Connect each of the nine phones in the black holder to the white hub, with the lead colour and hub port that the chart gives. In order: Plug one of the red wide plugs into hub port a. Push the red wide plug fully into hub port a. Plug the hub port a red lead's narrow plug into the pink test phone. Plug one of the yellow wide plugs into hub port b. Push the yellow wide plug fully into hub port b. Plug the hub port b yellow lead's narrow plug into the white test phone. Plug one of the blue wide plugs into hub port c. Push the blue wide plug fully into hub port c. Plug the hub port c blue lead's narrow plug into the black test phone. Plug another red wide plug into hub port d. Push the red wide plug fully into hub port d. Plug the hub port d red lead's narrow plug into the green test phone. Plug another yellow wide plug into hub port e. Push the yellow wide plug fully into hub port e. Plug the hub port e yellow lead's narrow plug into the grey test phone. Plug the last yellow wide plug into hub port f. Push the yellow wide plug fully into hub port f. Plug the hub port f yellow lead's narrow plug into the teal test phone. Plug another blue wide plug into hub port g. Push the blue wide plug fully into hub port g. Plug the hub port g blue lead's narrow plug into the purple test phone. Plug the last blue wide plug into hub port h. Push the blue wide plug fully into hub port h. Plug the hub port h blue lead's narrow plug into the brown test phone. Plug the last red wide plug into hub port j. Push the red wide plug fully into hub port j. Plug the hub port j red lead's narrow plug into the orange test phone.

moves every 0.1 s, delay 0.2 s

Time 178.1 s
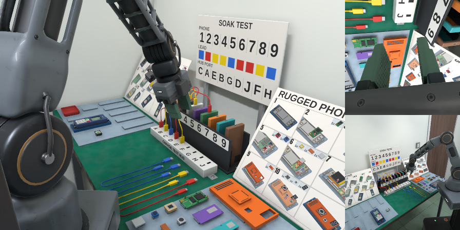C524 R506576431534594511555472579038e461476366

R504519496494487486500
R504518497494486487500
R503517497494486487500
R503517497495486487500
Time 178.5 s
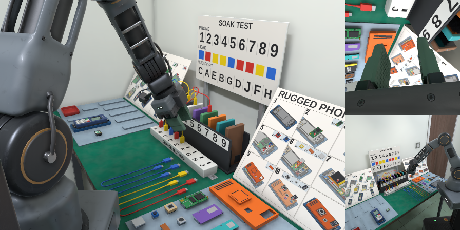C524 R507584429549586510533471590038e461478371

R503517498495486487500
R503516498495486487500
R502515499495486487500
R502514499496485487500
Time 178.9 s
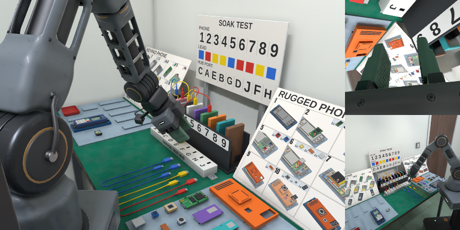C524 R509591428562577515508474596038e462482377

R501514499496485487500
R501514500496485487500
R500513500496485486500
R500512500497486486500
